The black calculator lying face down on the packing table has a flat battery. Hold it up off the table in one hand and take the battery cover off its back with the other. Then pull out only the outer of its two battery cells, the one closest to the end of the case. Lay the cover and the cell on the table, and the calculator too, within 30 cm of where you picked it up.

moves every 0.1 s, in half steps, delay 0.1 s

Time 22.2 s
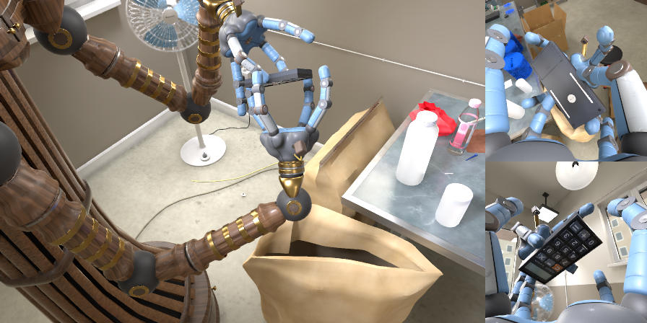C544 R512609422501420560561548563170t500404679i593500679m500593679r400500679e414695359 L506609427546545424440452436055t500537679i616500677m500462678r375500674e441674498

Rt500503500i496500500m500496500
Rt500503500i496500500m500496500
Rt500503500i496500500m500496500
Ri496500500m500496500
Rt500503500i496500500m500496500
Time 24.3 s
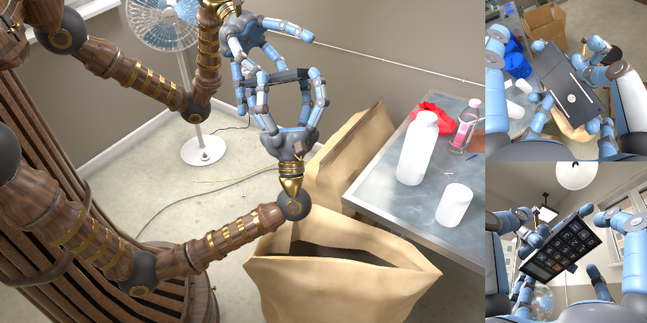C544 R512609422501420560561548563128t500421679i568500679m500568679r400500679e414695359 L506609427546545424440452436055t500537679i616500677m501463678r375500674e441674498

Ri495500500m500495500
Rt500503500i495500500m500495500
Rt500503500i495500500m500495500
Rt500503500i495500500m500495500
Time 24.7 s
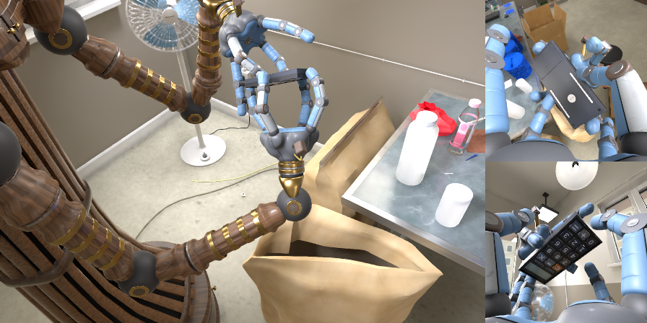C544 R512609422501420560561548563120t500424679i563500679m500563679r400500679e414695359 L506609427546545424440452436055t500537679i616500677m501463678r375500674e441674498

Rt500505500i495500500m500495500
Ri500500499m500495500
Rt500504500m500494500
Rt500505500i501500500m500494500
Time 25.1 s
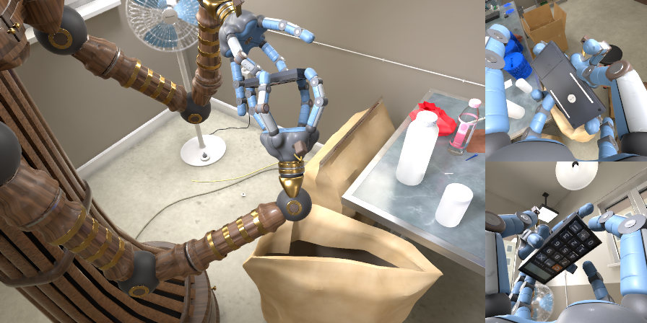C544 R512609422501420560561548563109t500429679i561500679m500557679r400500679e414695359 L506609427546545424440452436055t500537679i616500677m501463678r375500674e441674499

Rt500505500m500494500
Rt500505500m500494500
Rt500505500m500494500
Rt500505500m500494500
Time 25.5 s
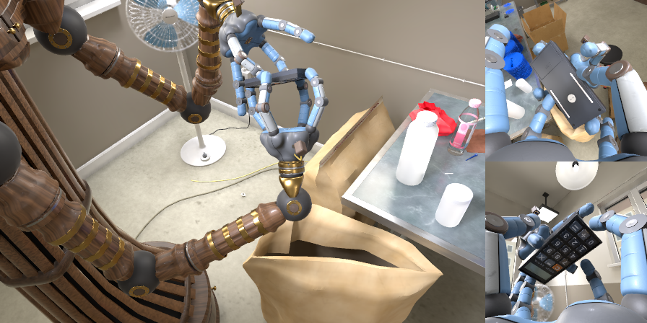C544 R512609423501420560561548563097t500434679i562500679m500550679r400500679e414695359 L506609427546545424440452436055t500537679i616500677m501463678r375500674e441674499

Rt500505500m500494500
Rt500505500m500494500
Rt500505500m500494500
Rt500505500m500494500
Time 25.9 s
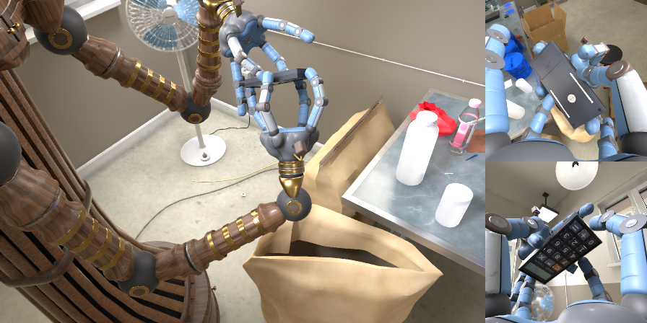C544 R512609422501420560561548563084t500441679i562500679m500543679r400500679e414695359 L506609427546545424440452436055t500537679i616500677m501463678r375500674e441674499

Rt500506500m500494500
Rt500506500m500494500
Rt500506500m500494500
Rt500506500m500494500
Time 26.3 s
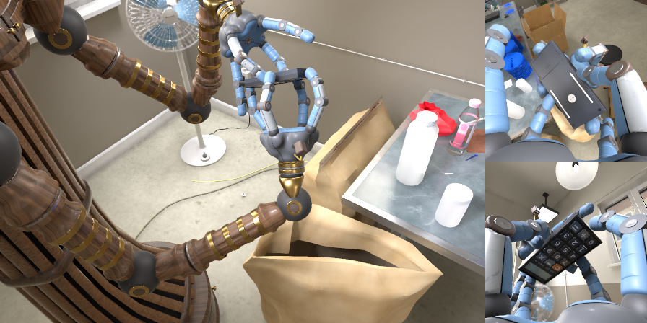C544 R512609423501420560561548563070t500448679i562500679m500537679r400500679e414695359 L506609427546545424440452436055t500537679i616500677m501463678r375500674e441674498

Rt500506500m500499500
Rt500506500m500500499
Rt500506500
Rt500506500
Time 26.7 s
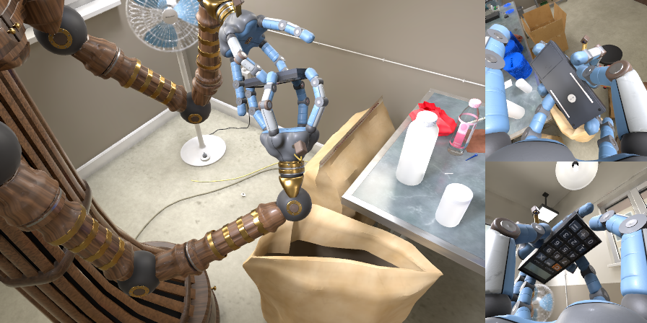C544 R512609423501420560561548563062t500455679i562500679m500536680r400500679e414695359 L506609427546545424440452436055t500537679i616500677m501463678r375500674e441674498

Rt500506500
Rt500505498i492500499m500491497r507500502
Rt500516493i473500493m500474488r529500503
Rt500527486i457500485m500459476r549500501
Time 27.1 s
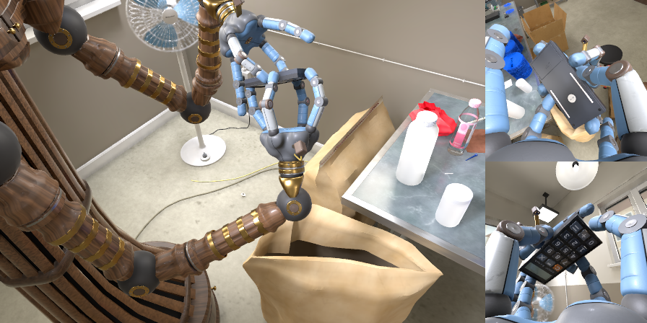C544 R512609422501420560561547563057t500459679i560500679m500536679r403500680e414695359 L506609427546545424440452436055t500537679i616500677m501463678r375500674e441674498

Rt500531484i453500481m500455471r556500498
hold
Lt500482492m500527487r498500499
Rr554501498 Lt500498499m500503499r499500500
Lt500501500m500499500
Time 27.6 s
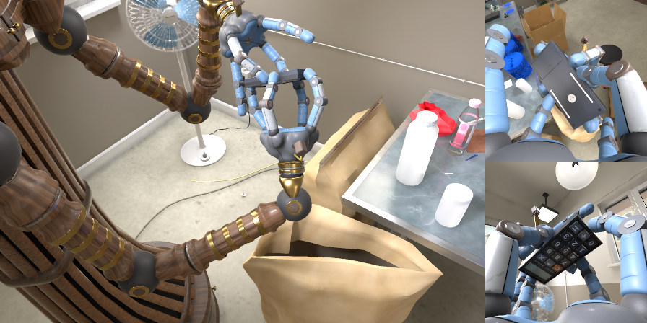C544 R512609422501420560561548563055t500460678i559500678m500535678r404500680e414695359 L506609427546545424440452436056t500537679i616500677m500462679r375500674e441674499

Lt500502500m500499500
Lt500502500m500499500r501500501
Lt500502500m500499500r500500501
Lt500508500i514500493m500493500r491500494
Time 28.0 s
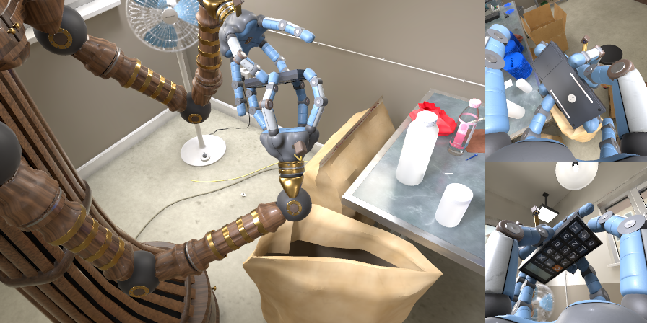C544 R512609422501420560561548563055t500460678i559500678m500535678r404500680e414695359 L506609427547545424440452436062t500540679i616500677m500459679r375500674e441674499

Lt500510500i517500490m500488500r490500493
Li517500490m500491500r484500488
Li513500491m500496500r488500491
Ri455501482m501456472 Li514500490
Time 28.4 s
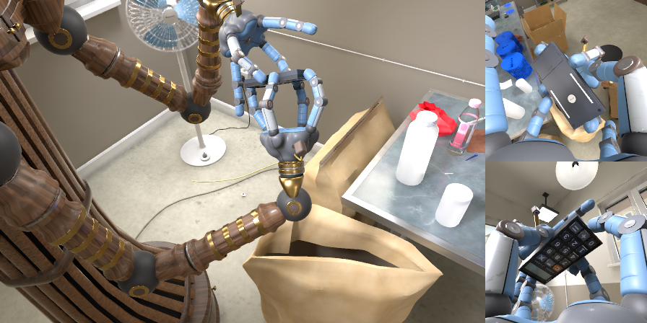C544 R512609423501420560561548563055t500460678i559500678m500535678r404500680e414695359 L506609427547545424440452436081t500550679i634500667m500450679r366500667e441674498

Li511500491
Lr495500496
Li504500496r495500496
Rt500529485r553502498 Li504500496r495500496
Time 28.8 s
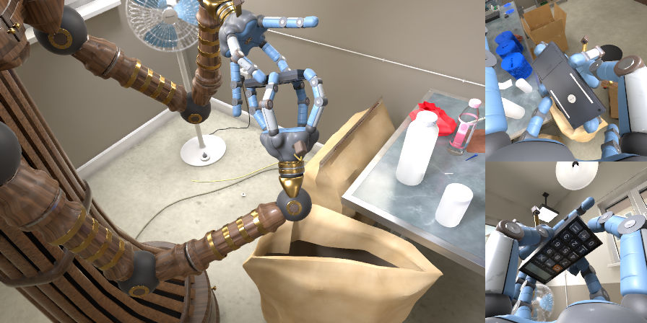C544 R512609422501420560561548563055t500460678i559500678m500535678r404500680e414695359 L506609427547545424440452436081t500550679i643500661m500450679r360500663e441674498

Lr495500495
Li505500496r495500496
L497492503t500504500m500496500
L497480512t500510500m500490500
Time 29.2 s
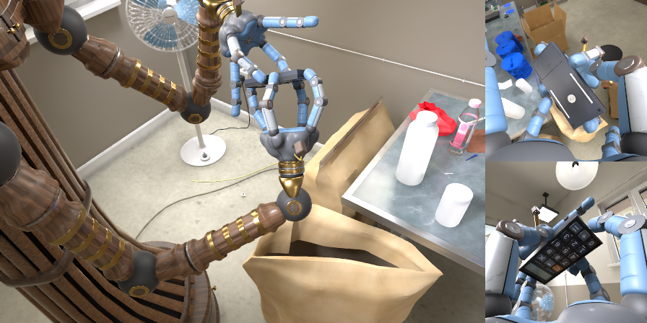C544 R512609422501420560561548563055t500460678i559500678m500535678r404501680e414695359 L506608428547545424440452436082t500551679i645500658m500450679r357500661e441673499

L498464525t500515500i501500499m500485500r496500496
L497446538t500516500m500484500e533456545
Ri455502482 L498442540m500488500e534448562
L497452534500500500500r496500496e523456553
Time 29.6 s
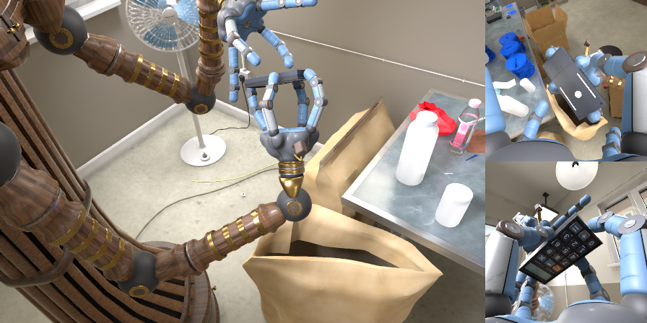C544 R512609422501420560561548563055t500460678i559500678m500535678r404501680e414695359 L506598435547545424440452435116t500568679i647500657m500433679r357500660e447665507

L496470521e512472536
L497486508e504488518
L497496499500500500500
hold
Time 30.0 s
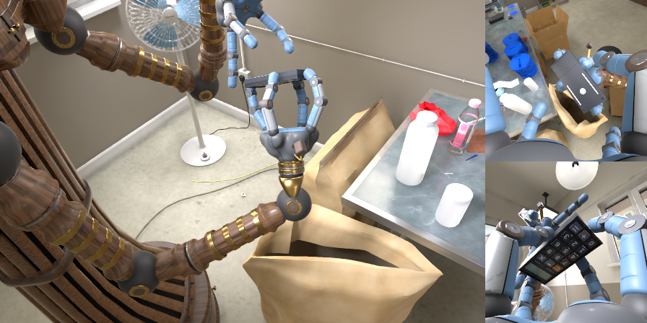C544 R512609423501420560561548563055t500460678i559500678m500535678r404501680e414695359 L506594438547545424441452435120t500570679i647500657m500430679r357500660e449661512

hold
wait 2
Lt500505501m500495501
Lt500517502m500483502
Ri455503483m501456473r552502498 Lt500528502m500469502
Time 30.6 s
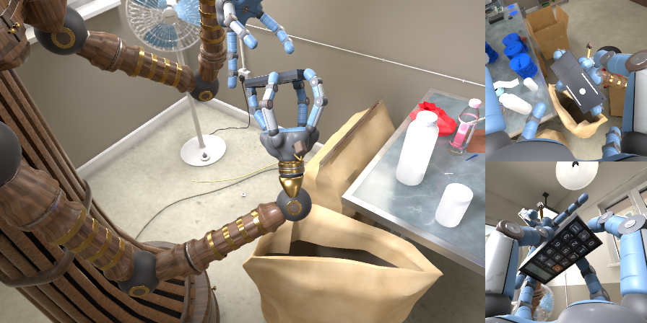C544 R512609423501420560561548563055t500460678i559500678m500535678r404501680e414695359 L506594438547545424441452435131t500576680i646500657m500425680r357500660e449661512

Lt500530500m500467499
Lt500523497m500475497
hold
Lt500507498
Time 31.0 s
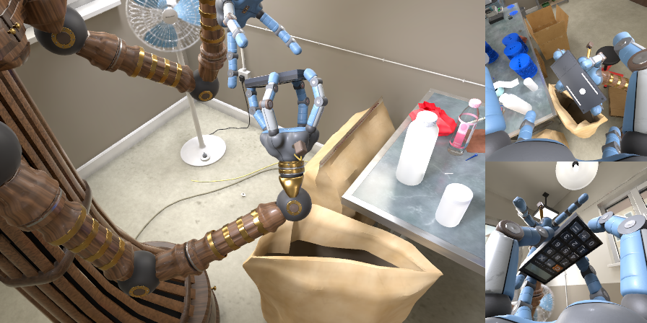C544 R512609423501420560561548563055t500461678i559501678m500535679r404501680e414695359 L506595438547545424441452435196t500607679i646500657m500392679r357500660e449661512

hold
Lt500501500
Lt500494500m500502500r497500497
R497498499501504497500 L501498497504506498500t500486500m500508500e504490509
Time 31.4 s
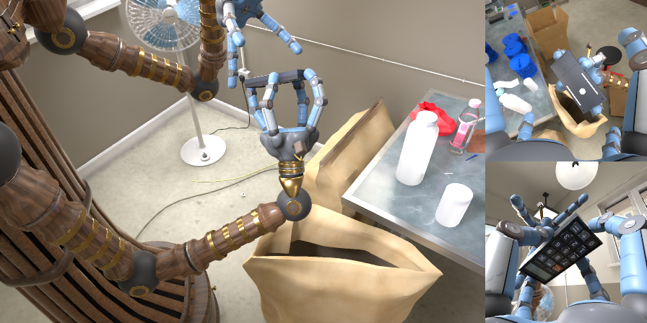C544 R512609423501420560561548563055t500461678i559501678m500535679r404501680e414695359 L506595438547545424441452435196t500609679i646500657m500391679r357500661e449661512

R497498497499508494500 L504496494506514499500m500512500e510478522
R497498497500514489500 L507494490511522500500t500490500m500512500e517462534
R495496498500518485500 L508492488514528498500t500494500m500511500e522448541
R495496498499518483500t500528486i455504483m501456473r551502498 L510490487514530498500m500511500e525440542
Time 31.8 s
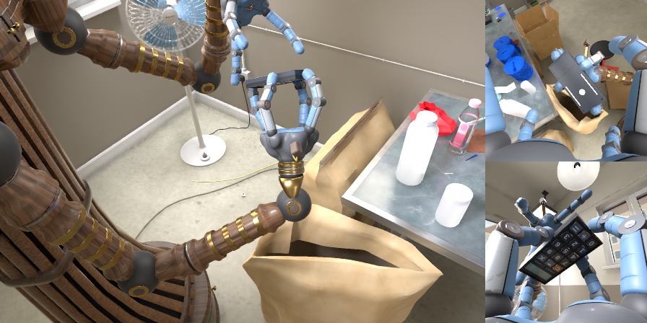C544 R512609422500420560571543557055t500461678i559501678m500535679r404501680e414695359 L507594436535551421431458442170t500594679i646500657m500405679r358500661e453653519

R495496498499518483500 L510490487515532500500t500496500m500511500e529442527
R497498497500520485500 L510492487515532500500t500494500m500511500e530440519
R496496495502520484500 L509492485514532498500t500493500m500511500e526436526
R494496496501518482500 L509492485514530498500t500492500m500512500e525430528
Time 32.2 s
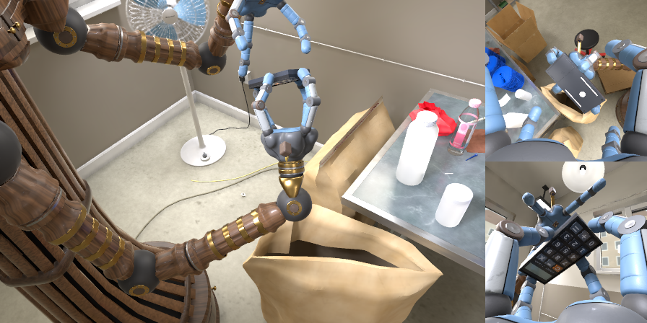C544 R511609422499420560583533545055t500461678i559501678m500535679r404501680e414695360 L510593433516560421418464456150t500588679i646500657m500418679r358500661e459640525

R493496499499518483500 L509492485514530498500t500492500m500512500e527424521
R495498498500518485500 L509492485516532497500t500492500m500512500e528422514
R494498496500518485500 L509492485517532499500t500492500m500512500e526420510
R494496496499520483500 L510492483515530500500t500492500m500512500e528416503
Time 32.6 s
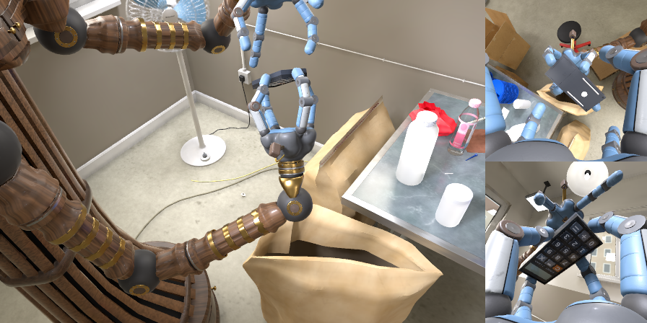C544 R511609422498420561592523533055t500461678i559501678m500535679r404501680e414695360 L511592430498569427409469473126t500578679i646500657m500432679r358500661e465622529

R494496496501520482500t500527486m501457473r550503498 L510492483514530498500t500492500m500512500e525420498
R497496497502518484500 L508492483514530498500t500492500m500505500e525420491
R497496497500518485500 L508492483516530497500t500489500m500505500e524416485
R495496498499518483500 L508492483516530497500t500488500m500504500e523414479
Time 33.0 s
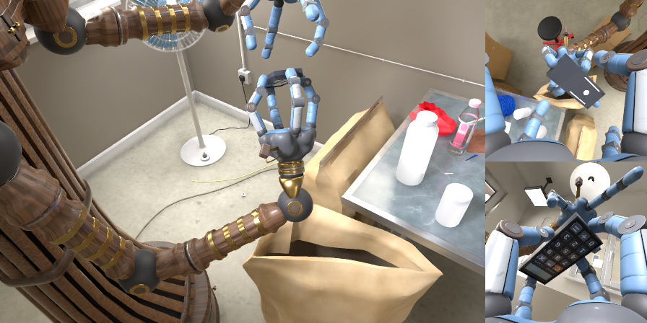C544 R510608422497421561598510519055t500461678i559501678m500535679r404501680e414695360 L514591427483577438404472492106t500567679i646500657m500441679r358500661e470604528

R494498496500518485500 L508492483514530498500t500488500e520418476
R495498498499516487500 L507494486513524499500t500494499i498500502m500511498r497500497e517436473
R495498498500512491500 L503494488510518498500t500499500i499500500m500501500r496500496e513452475
L499496494506510499500t500498500r495500496e507476486
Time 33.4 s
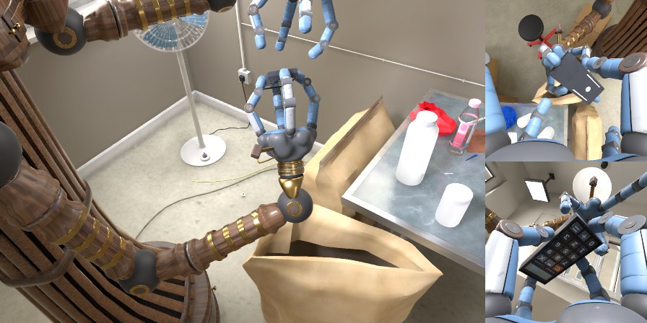C544 R510608421497421561600501507055t500461678i559501678m500535679r404501680e414695360 L515590425473582450404473508088t500557679i646500658m500449678r359500662e473590523

R496498500499502498500
R498498501499500498500 Li505500496
Li505500496
L497498499
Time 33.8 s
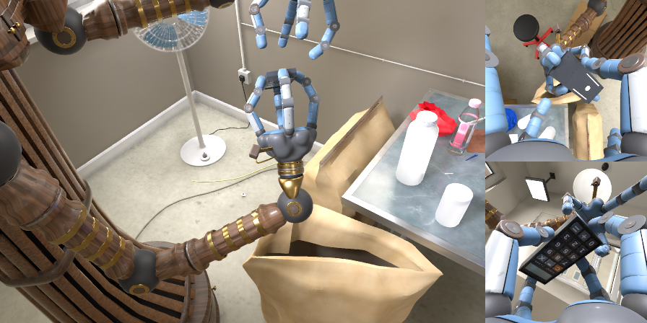C544 R510608421496421562600500506055t500461678i559501678m500535679r404501680e414695360 L515590425472583451404473509090t500555679i644500660m500446679r354500658e474588522

hold
Rt500526487r549503498 L499506494499502503500e504502494
L501516488497504508500e505500491
L505528482497506512500e507498486
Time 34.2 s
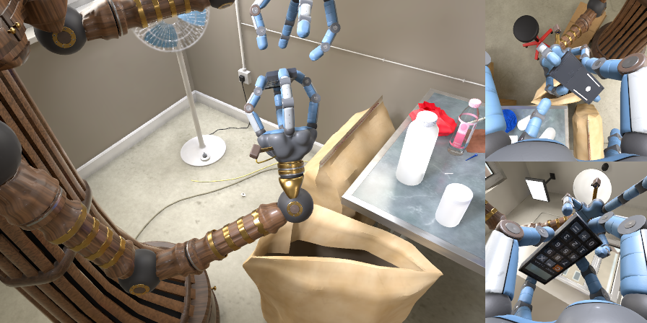C544 R509608421496421562600500506055t500461678i559501678m500535679r404501680e414695360 L516592424469581450405470511090t500555679i646500658m500446679r354500657e474588521

R497498499e504498500 L508538479496508515500e507496482
Re504502500 L510538478496508515500e508494479
L508532479497508512500e508500474
L504524483
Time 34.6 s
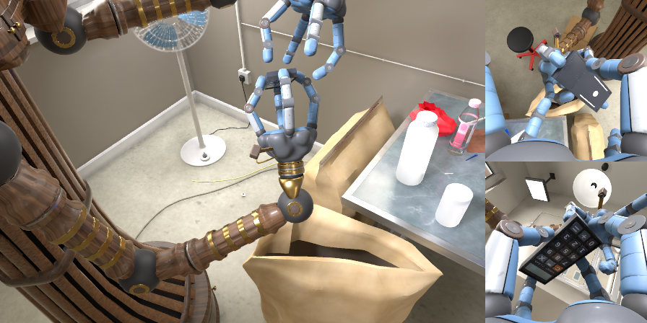C544 R510608421496421562600500506055t500461678i559501678m500535679r404501680e414695360 L518599419457576450410461518090t500555679i646500658m500446679r354500657e476588517

L500520485499502503500
L499514487
L500512489
L499508492500500500500
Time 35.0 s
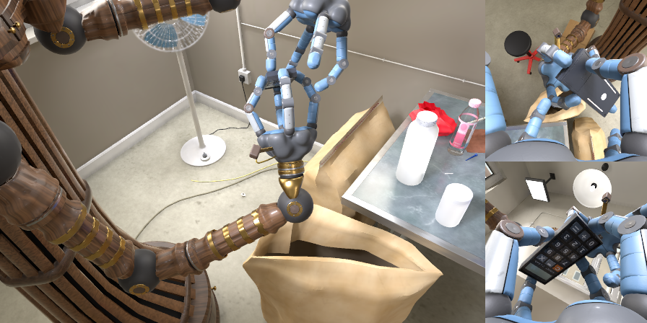C544 R509608421496421561600500506055t500461678i559501678m500535679r404501680e414695360 L518603417456575451411460519090t500555679i646500658m500446679r354500657e476590515

L497506493
Rt500526488i455505483m502457474r548503499
hold
L497502497t500498500
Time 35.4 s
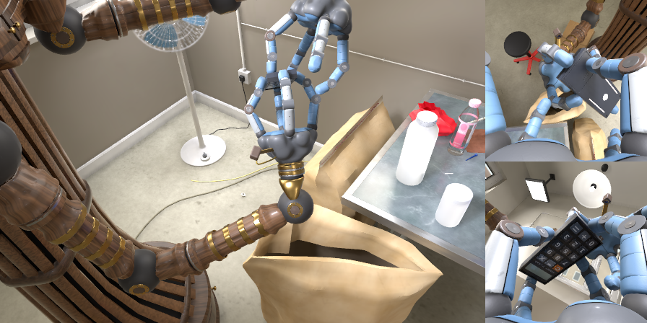C544 R509608421496421561600499506055t500461678i559501678m500535679r404501680e414695360 L518604416455574451411459519091t500556679i646500658m500446679r354500657e477590514

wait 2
L495506493
L495510489t500497500
L498516486
L497518484
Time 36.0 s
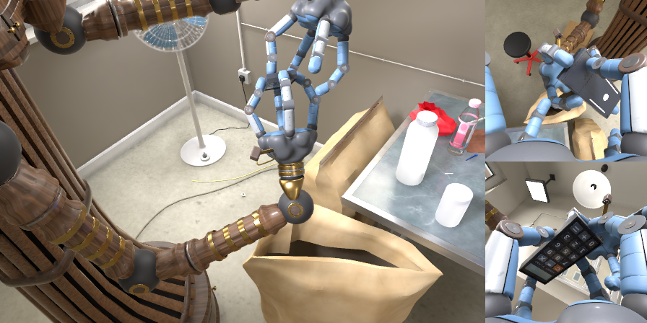C544 R509609420496421561600499506055t500461678i559501678m500535679r404501680e414695360 L518605415454574451411458520091t500556679i646500658m500446679r354500657e477591513

L496516486t500496500
Rt500529485i454499482m500456472r555499498 L498512490t500495500
L501510493t500494500
L506510493
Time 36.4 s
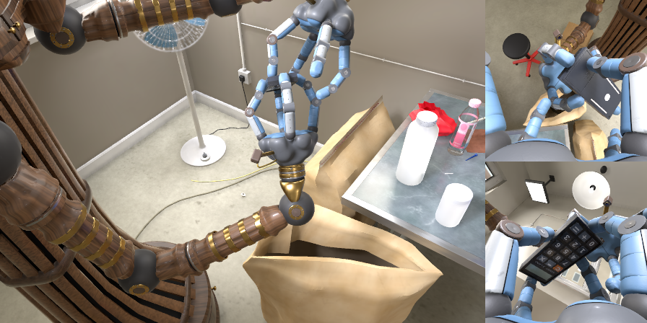C544 R510609420495420560600499506055t500461677i558501678m500535679r404501680e414695360 L519606415453573451412457521093t500558679i646500658m500446679r354500657e477591512

L509508492t500492499
L510508493t500490499
L511508495t500487498
L510506498t500485498
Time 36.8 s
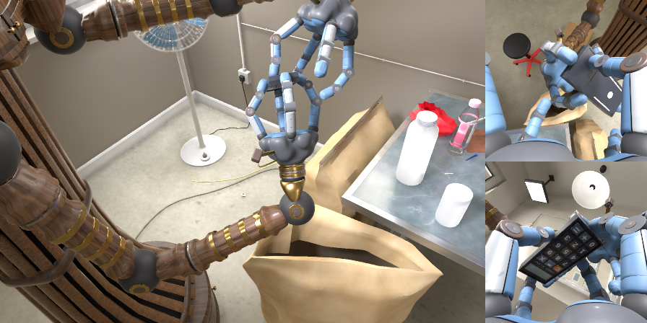C544 R510609420496420560600500506055t500462677i558502678m499536679r404500680e414695360 L521606414453573451412458521097t500562680i646500658m500446679r354500657e478591510

L508502499t500483497
Rt500527486i455497483m502455472r556502498 L505498502t500483497
L504496505t500484497
L507494506t500486497
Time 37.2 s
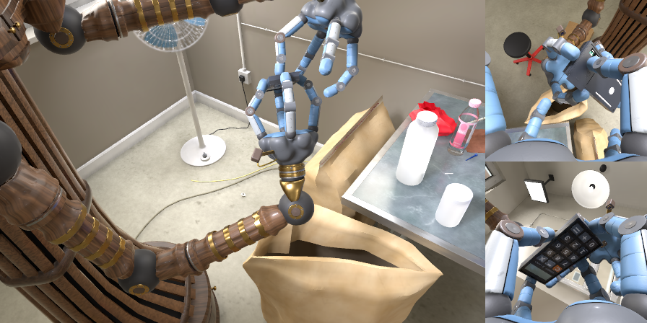C544 R510609420496420560600500506055t500462677i558502678m499536679r404501680e414695360 L523605416453574451412458520090t500555679i646500658m500446679r354500657e478589510

L508496503
L507498501t500492498
L506500499t500495498
L505500498t500497499
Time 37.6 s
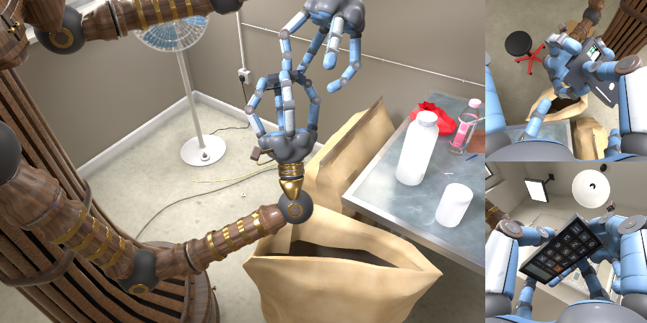C544 R510609420497421561600500506055t500461677i558501678m500536679r404501680e414695360 L525604417454574451411458520083t500548678i646500658m500446679r354500657e478588509

L508500499t500498499
L508502499t500498500
L506502499t500499500
L504500498t500499500
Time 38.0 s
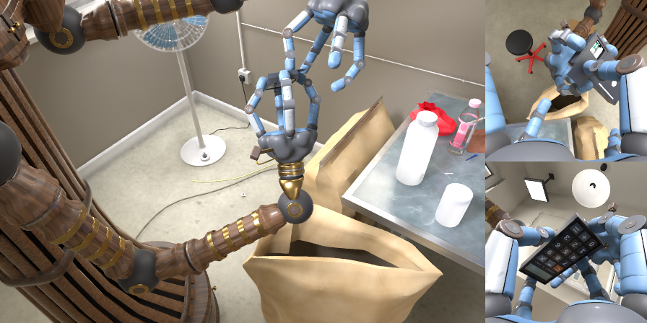C544 R510608421497421561600500506055t500461677i558501678m500536679r404501680e414695360 L527604417455574451411459520086t500551678i646500658m500446679r354500657e479588508

L503498501t500499499
L500494504e501490497
L497488508t500499500e498480505
L492480512e494482511
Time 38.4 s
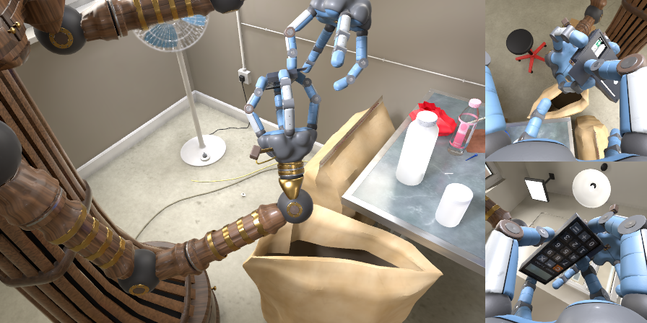C544 R509608421496421561600500506055t500461677i558501678m500536679r404501680e414695360 L528603418455574451411459519086t500551678i646500658m500446679r354500657e478585508

L477478512500492489500t500503501e486490543
L463482510499486478500e474500575
L455480511501482471500
L452480510500482470500t500502500
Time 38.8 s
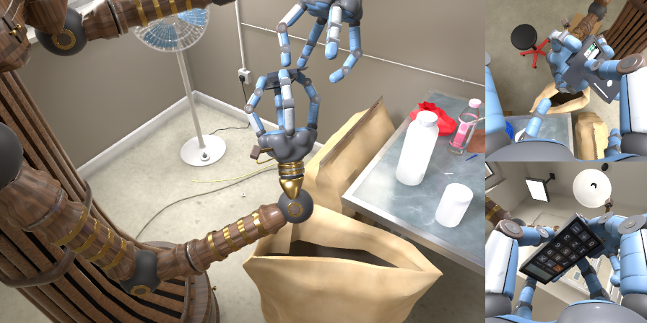C544 R510608421496421561600500506055t500461677i558501678m500536679r404501680e414695360 L524599420467579448406469513088t500553679i646500658m500446679r354500657e473583523

L451484508498482470500
L454484505499482472500
L454482505499482472500
L456482504498484475500e462490558
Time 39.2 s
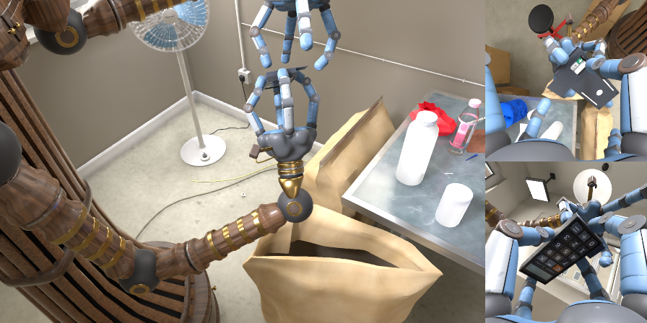C544 R509608421496421562600500506055t500461677i558501678m500536679r404501680e414695360 L515596421493583445400491499090t500555679i646500658m500446679r354500657e465583538

L469490505499490483500e476490535
L487496501
hold
hold
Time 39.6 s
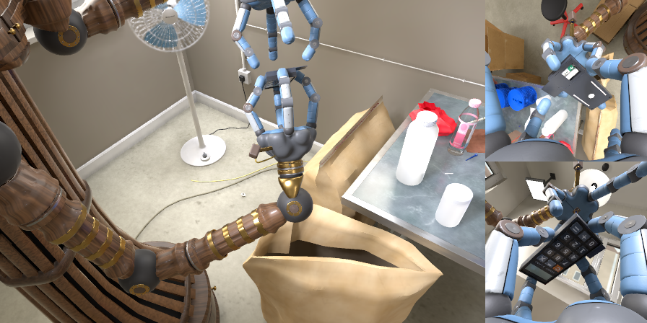C544 R509608421496421562600500506055t500461677i558501678m500536679r404501680e414695360 L510594423506583445400502492090t500555679i646500658m500446679r354500657e462581543

hold
hold
L495496498
Ri454500482r555501498 L495496498
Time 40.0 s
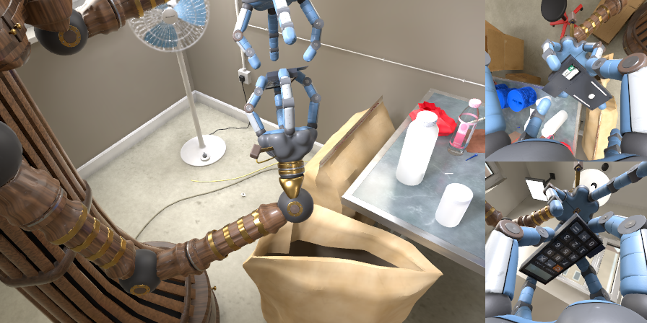C544 R509608421496421562600500506055t500461677i558501678m500536679r404501680e414695360 L511595422505583445400501493090t500555679i646500658m500446679r354500657e462581543

hold
hold
Lt500498500m500503500
R497498499 Lt500493500m500508500
Lt500489497m500512495
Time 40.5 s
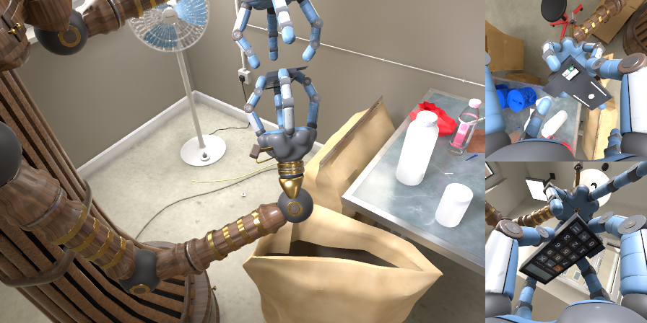C544 R509608421496421562600500506055t500461677i558501678m500536679r404501680e414695360 L511594422505583445400501493085t500553679i646500658m500448679r354500657e462581543

Lt500489494m500512491
Lt500490491m500510490
hold
Lt500496498m500504498r501500500
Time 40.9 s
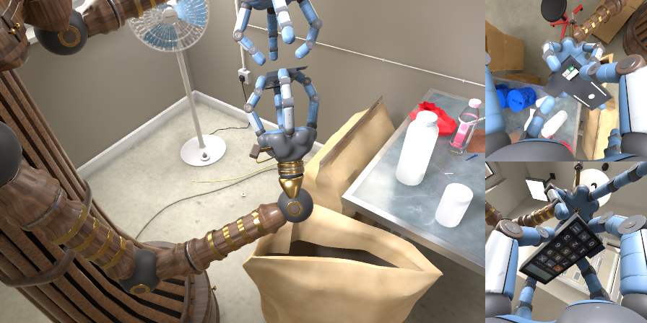C544 R509608421496421562600500506055t500461677i558501678m500536679r404501680e414695360 L511594422505583445400501493058t500539670i646500658m500462669r354500657e462581543

Lt500493497i497500503m500511495r504500503
Lt500499499i500500499m500501499r500500499
Lt500496498i498500501m500506497r502500502
Lt500503500i502500498m500494502r498500498
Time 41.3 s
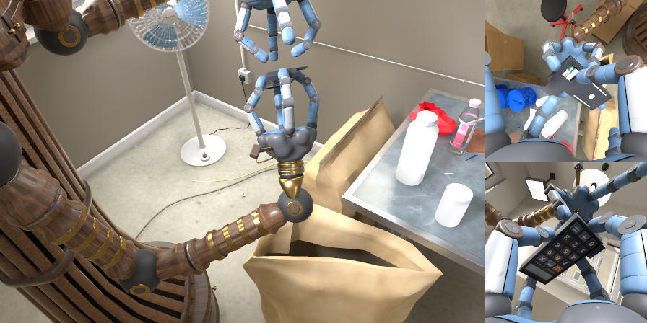C544 R509608421496421562600500506055t500461677i558501678m500536679r404501680e414695360 L511594422505583445400501493050t500536668i644500659m500467667r356500658e462581543

Lr498500499
hold
hold
Lt500500499
